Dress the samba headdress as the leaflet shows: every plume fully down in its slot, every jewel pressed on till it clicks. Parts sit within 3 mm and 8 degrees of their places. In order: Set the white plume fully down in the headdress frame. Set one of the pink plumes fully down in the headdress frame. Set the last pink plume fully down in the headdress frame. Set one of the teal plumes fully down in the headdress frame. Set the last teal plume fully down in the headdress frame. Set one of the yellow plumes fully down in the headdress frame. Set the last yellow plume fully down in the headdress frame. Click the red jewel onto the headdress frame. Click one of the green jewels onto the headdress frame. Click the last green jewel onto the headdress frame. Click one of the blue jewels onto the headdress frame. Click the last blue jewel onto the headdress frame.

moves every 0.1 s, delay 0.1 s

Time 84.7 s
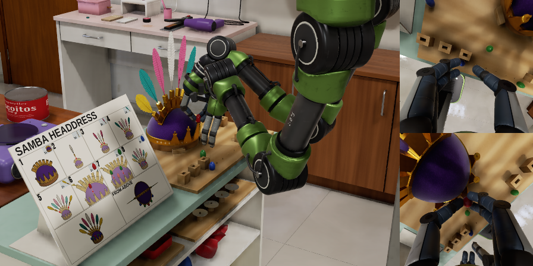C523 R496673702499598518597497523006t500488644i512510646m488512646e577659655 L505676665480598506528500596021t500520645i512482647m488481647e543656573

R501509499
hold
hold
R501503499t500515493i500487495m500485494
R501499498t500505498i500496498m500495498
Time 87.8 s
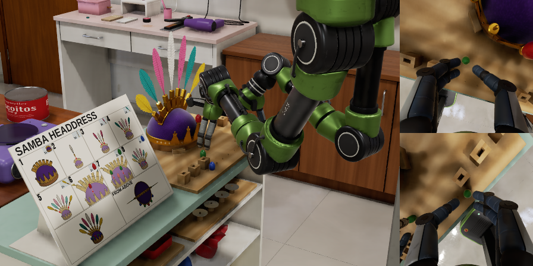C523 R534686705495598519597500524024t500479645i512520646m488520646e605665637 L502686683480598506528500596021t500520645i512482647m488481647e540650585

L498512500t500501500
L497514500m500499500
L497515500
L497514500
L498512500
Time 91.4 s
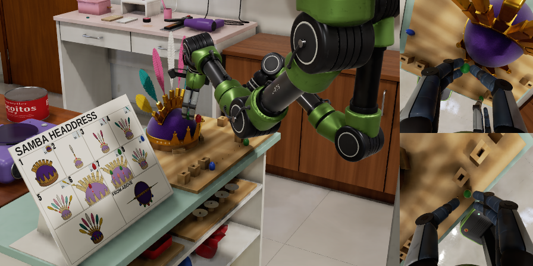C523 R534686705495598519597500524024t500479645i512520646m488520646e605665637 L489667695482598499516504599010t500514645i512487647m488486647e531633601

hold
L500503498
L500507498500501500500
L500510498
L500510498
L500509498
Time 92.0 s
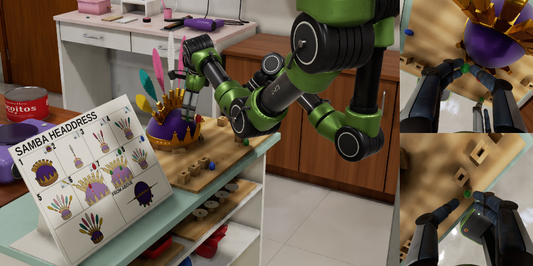C523 R534686705495598519597500524024t500479645i512520646m488520646e605665637 L489669695482598499517504599010t500514645i512487647m488486647e531634601

L500507499
L500505499
L500504499
L501504499
L501503498
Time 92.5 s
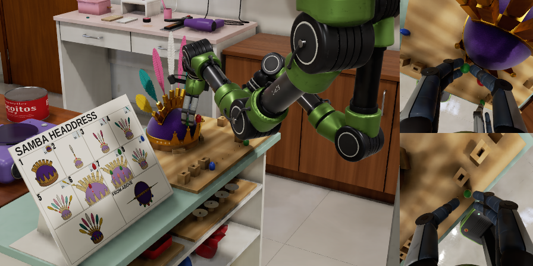C523 R534686705495598519597500524024t500479645i512520646m488520646e605665637 L489672695482598499517504598010t500514645i512487647m488486647e531634600

L501503498
L501502498
L500502499
hold
hold
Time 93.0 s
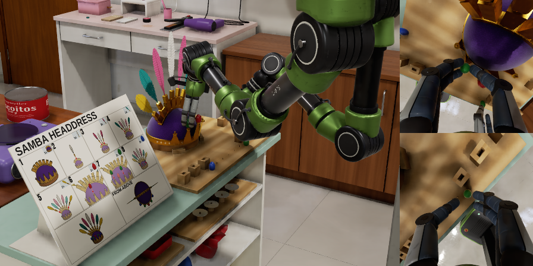C523 R534686705495598519597500524024t500479645i512520646m488520646e605665637 L489674695482598499517504598010t500514645i512487647m488486647e531635600

hold
Lt500494498i500507498m500505498
L501500499t500489495i500511495m500509496
L501501499t500484493i500515494m500513495
L501503498t500484493
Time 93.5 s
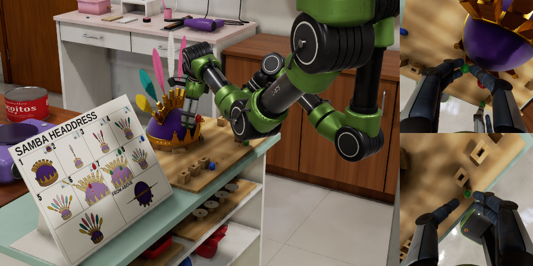C523 R534686705495598519597500524024t500479645i512520646m488520646e605665637 L489674695482598499517504598009t500513645i512488647m488487646e531635600

L501504498m500512495
L501505498
L500505499
L500506499t500482492i500516493m500514494
L500507499t500480491i500518492m500515494
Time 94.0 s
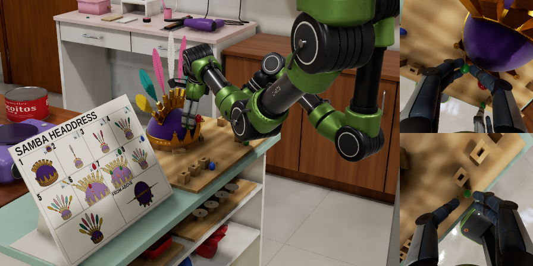C523 R534686704495598520597500524024t500479645i512520646m488520646e605665637 L489675695482598500517504598008t500513645i512488647m488488646e531635600

L500508498500500500500t500479489i500520491m500517492
L500509498
hold
L501509498
hold
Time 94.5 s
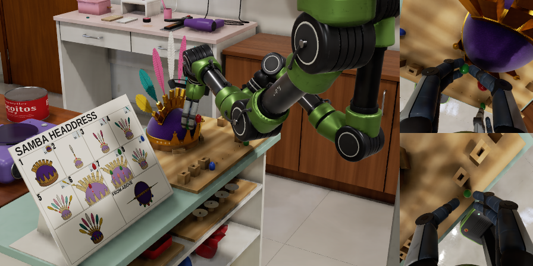C523 R534686704495598520597500524024t500479645i512520646m488520646e605665637 L489675695481598500517503599007t500511644i512488647m488487646e531635600

hold
R500504501
R500508502501500500500
R500513503
R500515503
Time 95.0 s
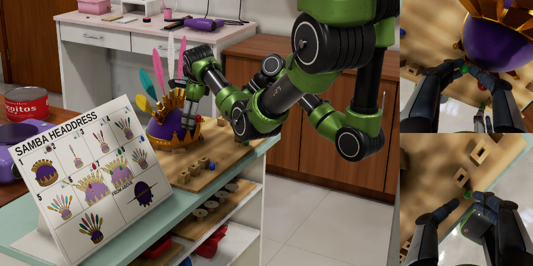C523 R534688705495598520597500524024t500479645i512520646m488520646e605665636 L489676695481598500517503599007t500511644i512488647m488487646e531635600

R499515503
R499514502
R500511502 Lt500481491
R500509502
hold
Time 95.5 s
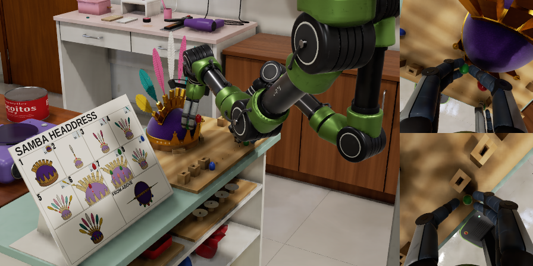C523 R534693706495598520597500524024t500479645i512520646m488520646e606665636 L489675695481598500517503599007t500511644i512488647m488487646e531635600

hold
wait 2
Rt500504500i500496500m500497500 L501503498t500486494i500516493m500514495
Rt500505500m500496500 L501499499t500495498i500506498m500505498
Rt500505500i500496500m500496500 L501497499t500501500i500499500m500499500
Rt500505500i500496500m500496500 L501496499t500502500i500498500m500498500
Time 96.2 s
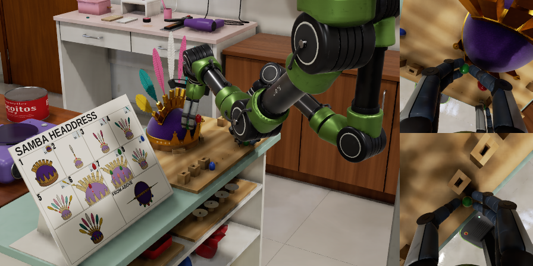C523 R534694707495598520597500524019t500482645i512518646m488518646e606665635 L489675695481598500517504598008t500512644i512488647m488487646e531635600

Rt500505500i500496500m500496500 L503489499t500503500i500497500m500497500
Rt500505500i500496500m500496500 L503481497t500503500i500497500m500496500
Rt500499500i500496500m500501500 L498474489502498502500t500506500i500494499m500495500
Ri500498500 L491474477503497504500t500505501
Rt500505498i500498499m500496499 L482485462503495505500t500504501i500497500m500498500
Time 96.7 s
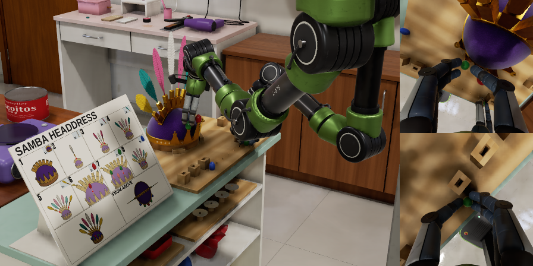C523 R534694707495598520597500524011t500486646i512513647m488516647e606665635 L489671694481598500517503599018t500517644i512483647m488482646e531635600

R500498499t500509497i500498499m500494499 L476498450502495506500i500499500
R500491498t500506498m500496499 L474513441501495505500
R499482498i500497499m500495499 L474522438501495505500
R492471499500501499500m500494498 L477528438501495505500t500501500
R483464500 L479530440500495505500
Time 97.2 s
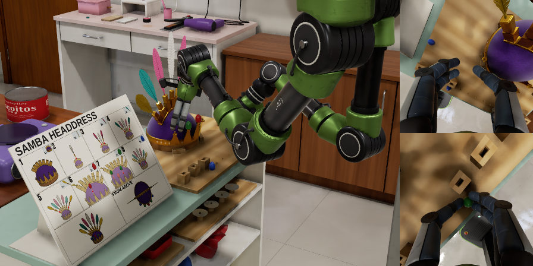C523 R534692706495598520597500524010t500487645i512513647m488516647e606665636 L480670676474597502510501599024t500521645i512480647m488480646e532646586

R469459504499500499500t500505499 L480530445500495505500
R456459507 L482528453500496505500
R447460510499500499500 L485525464500497504500
R442463510499500499500t500505498 L489522475501497504500
R444468509499500499500i500496499 L493515485
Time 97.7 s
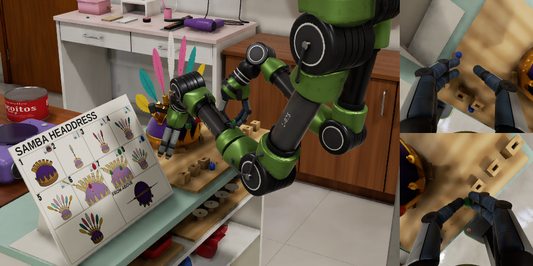C523 R521677709496598519597499524009t500487646i512512647m488515647e594664648 L472682656468595501504500600025t500521645i512480647m488480646e536656570

R448474506499500499500 L497508492
R457481504
R466487502500500499500m500494498
R479492500500500499500i500496498
hold
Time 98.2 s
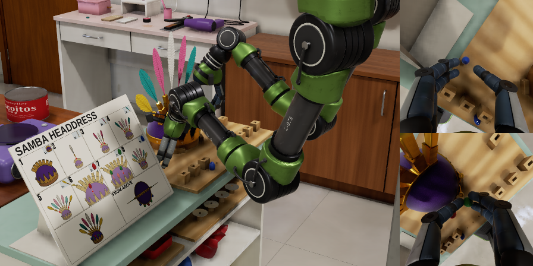C523 R502668712498598518597497524009t500487646i512512647m488515647e577658660 L470686652466594501502500600025t500521645i512480647m488480646e538658566

Rt500506498
hold
hold
R500503500
R500507500
R500510500501499500500
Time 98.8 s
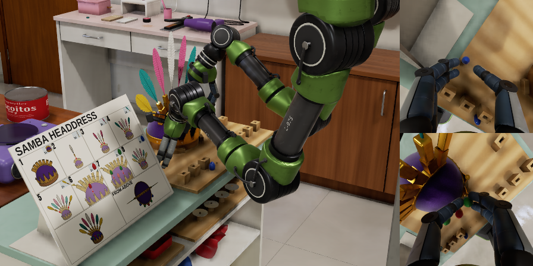C523 R499667712499598518597497524009t500487646i512512646m488515647e575657661 L470686652466594501502500600025t500521645i512480647m488480646e538658566

R500510500
R500509499
R500507499500500500500
R501505499i500497499m500493497
R501504499
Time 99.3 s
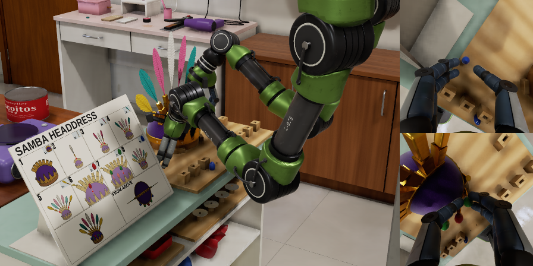C523 R499671712499598519597496524009t500487646i512512646m488515647e576658660 L470686652466594501502500600025t500521645i512480647m488480646e538658566

R501504499
R501503499
R500503499
R500502499
hold
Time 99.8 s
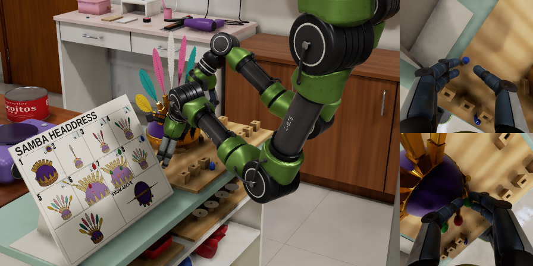C523 R499673712499598518597496524009t500487646i512512646m488515647e577658659 L470686652466594501502500600025t500521645i512480647m488480646e538658566

hold
hold
R501501499t500512495i500493497m500489496
R501503499t500519490i500487494m500483493
R501504499t500522488i500484493m500480491
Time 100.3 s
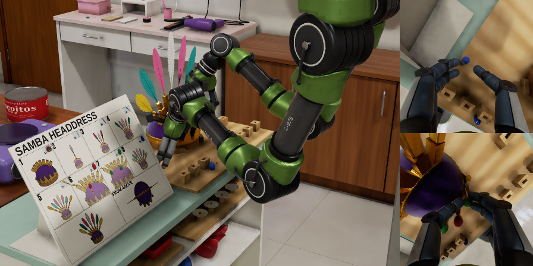C523 R499674712499598518597496524008t500488645i512512646m488515646e577658659 L470686652466594501502500600025t500521645i512480647m488480646e538658566

R500505499
R500505499t500520490m500479491
R501505499
R501506499
R501507499
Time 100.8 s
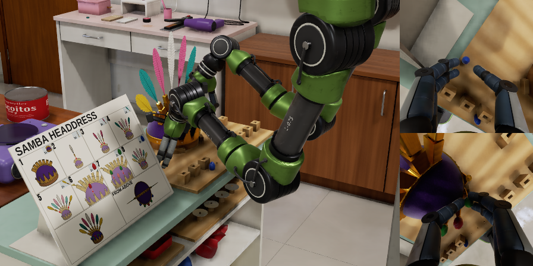C523 R499675712499598519597497524006t500489644i512511646m488515646e577658659 L470686652466594501502500600025t500521645i512480647m488480646e538658566

R501508499
R501509499
R501510499
hold
Rt500521489m500482493
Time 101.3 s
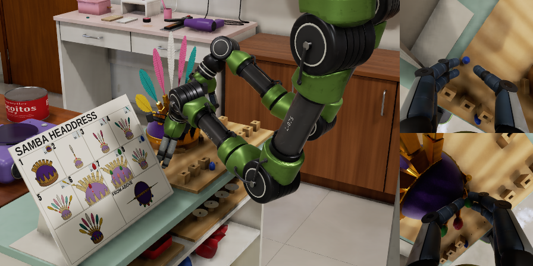C523 R499676712499598519597497524006t500490644i512511645m488515646e577658658 L470686652466594501502500600025t500521645i512480647m488480646e538657566

hold
hold
L498504501
L495508502499500500500
L494512502
L494514501
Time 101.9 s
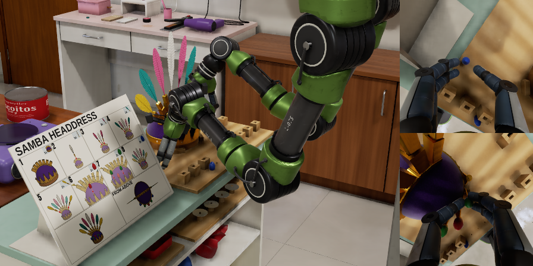C523 R498676712499598519597497524006t500490644i512511645m488515646e577658658 L470687652466594501502500600025t500521645i512480647m488480646e537657567

L495514500
L495514500
L496512500
L496509500
L498505500
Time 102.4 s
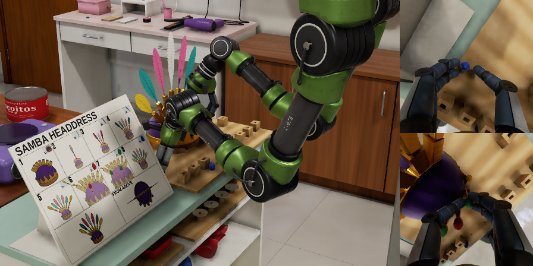C523 R498676712499598519597497524006t500490644i512511645m488515646e577658658 L467693652466594500502501600025t500521645i512480647m488480646e537657567

hold
L500501500
hold
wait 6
R501503499t500510495i500492497m500490497 L500500501t500495500i500505500m500504500
R500499499t500501500i500499500m500499500
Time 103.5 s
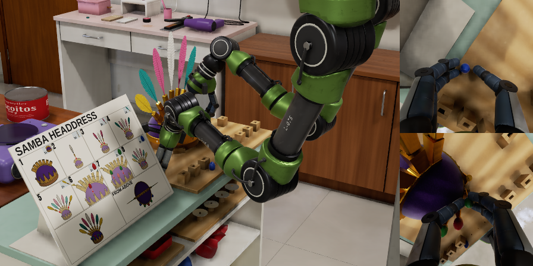C523 R498676712499598519597497524006t500490644i512511645m488515646e577658658 L467694652466594500502500600025t500521645i512480647m488480646e537657567

R500497499t500499500i500501500m500501500 Li500505500m500504500
R500496498t500498500i500503500m500503500 Lt500495500i500505500m500504500
R500490497t500497500i500503500m500503500 Li500505500m500504500
R502483495t500493500i500506500m500505500 Lt500495500i500505500m500504500
R509476494502495502500t500493501i500506500m500504500 Lt500499500i500501500m500501500
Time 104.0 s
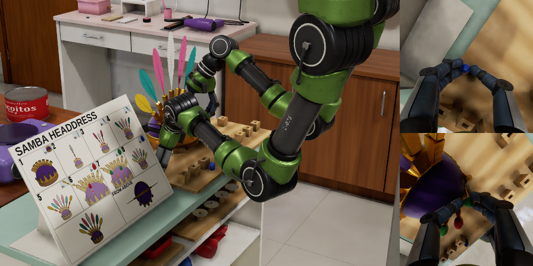C523 R498675712499598518597496524013t500487644i512514646m488519646e577658659 L466694653466594500502501600012t500515645i512486647m488485647e536657567

R518473493503490503500m500502500 Lt500496499i500503499m500502499
R531479486504485504500m500499500 Lt500493497i500505498m500505498
R541489477505482505500t500498500 L501498499
R546501467505481505500 L501491499500501500500t500493497i500506498m500506498
R546510459505480504500t500499500 L501482502
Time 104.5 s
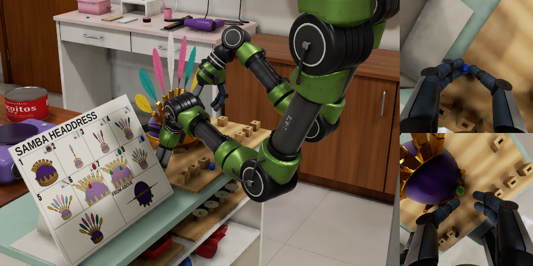C523 R506666708492597522593499537024t500480645i512520646m488521646e582660656 L467694653466594500502501600010t500513645i512487647m488485647e536657567

R543515455504481503500 L504474513499502500500t500495498i500504498
R540518454504481503500 L508470526498503500500t500496499i500503499m500505499
R536518458503483502500 L512467541498504501500
R531516463503486502500 L516465551498505501500
R525512470502489502500 L519465558498505501500m500505498
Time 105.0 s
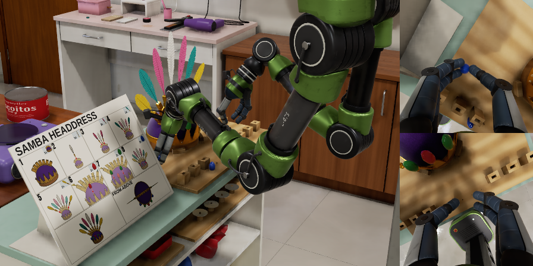C523 R522672691481595525580500560024t500479645i512520646m488520646e602665640 L468685660466594500505502600009t500513645i512488647m488485647e534654573

R519509476502491502500 L520466560498505500500
R512506484 L521470557498505500500
L519475551498505500500
R503501496 L516482542498505500500
L512487533497504500500
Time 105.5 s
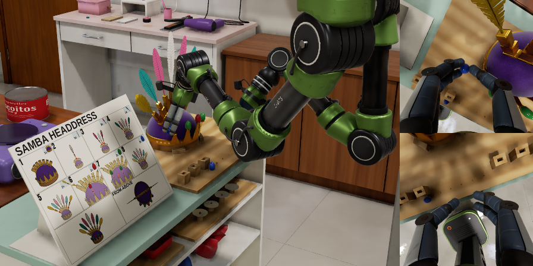C523 R529676683476594525572500569024t500479645i512520646m488520646e612664630 L476673682465594499512506599009t500513645i512488647m488486647e531642591

L508492520
hold
hold
hold
hold
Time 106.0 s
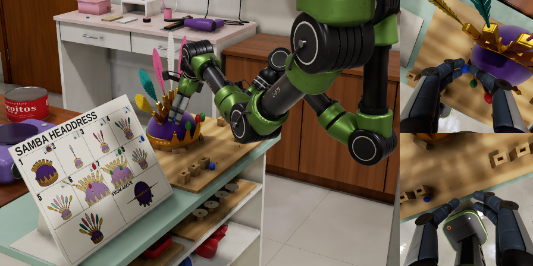C523 R530676683476594525572500569024t500479645i512520646m488520646e613664630 L479669691465594497515509598009t500513645i512488647m488486647e531636599

hold
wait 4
L500503498501501500500
L499507498
L499510498
L500511498
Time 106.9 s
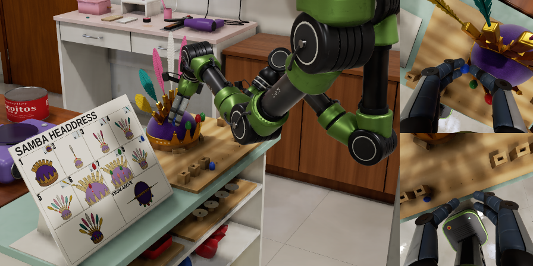C523 R530676683476594525572501569024t500479645i512520646m488520646e613664630 L479671691465594498516508598009t500513645i512488647m488486647e531636598

L500509498
L501507498
L501505499
L501504499
L500504499
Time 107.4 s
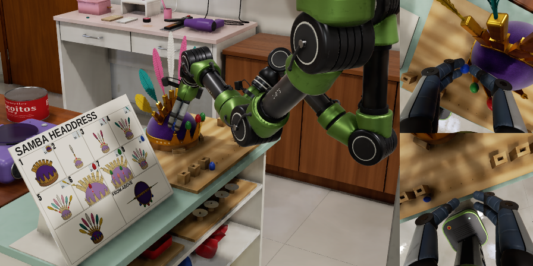C523 R530676683476594525572501569024t500479645i512520646m488520646e613664630 L479674691465594498516508598009t500513645i512488647m488486647e531637597

L500503499
L500503499
L501502499
hold
hold
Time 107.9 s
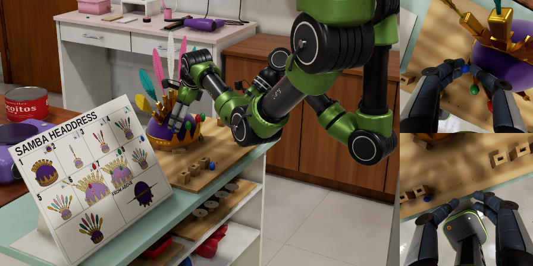C523 R530676683476594525572501569024t500479645i512520646m488520646e613664630 L479676691465594498516508598009t500513645i512488647m488486647e531637597

hold
L500500499t500494498i500504499m500506498
L500501499t500489496i500508497m500510496
L500503499t500484493i500512495m500514494
L500504498
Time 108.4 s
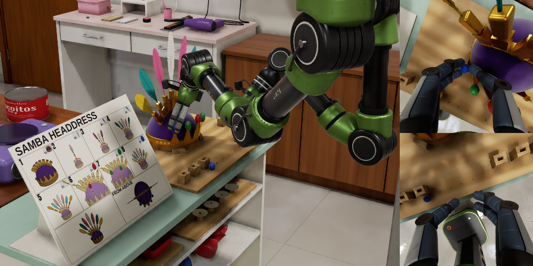C523 R530676683476594525572501569024t500479645i512520646m488520646e613664630 L479676691465594498516508598008t500512645i512489647m488486647e531637597

L501505498m500515494
L501505498
L501507498t500483492i500513494m500517493
L501508498t500481490i500515493m500518492
L501509498t500479489i500516493m500520491
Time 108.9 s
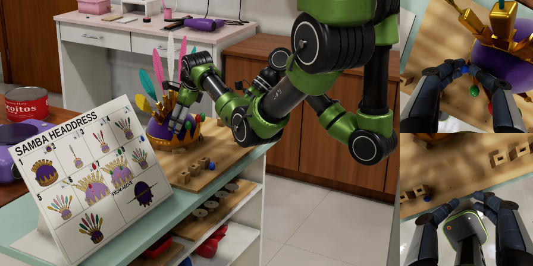C523 R530676682476594525572500569024t500479645i512520646m488520646e613664630 L479677691465593499516507598007t500511645i512489646m488486646e531638597

L501510498
L501511498t500480490
hold
hold
Lt500480489i500517492m500518492
hold
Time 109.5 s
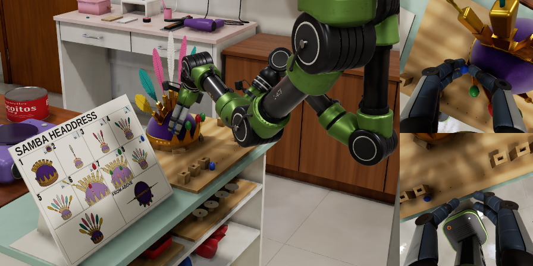C523 R530676682476594525572500569024t500479645i512520646m488520646e612664630 L479678691464593499516507598006t500511644i512489646m488486646e531637597

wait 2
L501504498t500485493i500513495m500514495
L501499498t500495498i500505499m500505499
L501497498t500501500i500499500m500499500
L502495498t500502500i500498500m500498500
L505489498t500502500i500497500m500497500
L508481497500500501500t500503500i500496500m500496500
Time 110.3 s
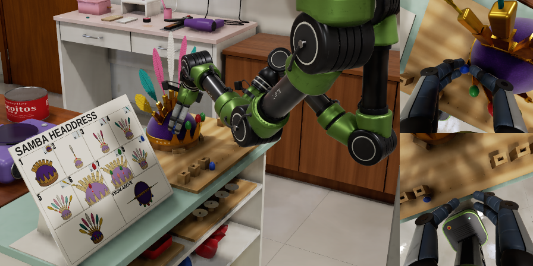C523 R529676683476594524572501569024t500479645i512520646m488520646e612665630 L479677691465594498516508598011t500514644i512488646m488484646e531637597

L511471491502500506500t500514500i500485500m500488500
R500500497 L512464482503499511500t500513501m500490500
R494502492 L513460468504499515500t500510501
R487505484 L512458455505498518500
R478508475 L512458445504498518500t500502500
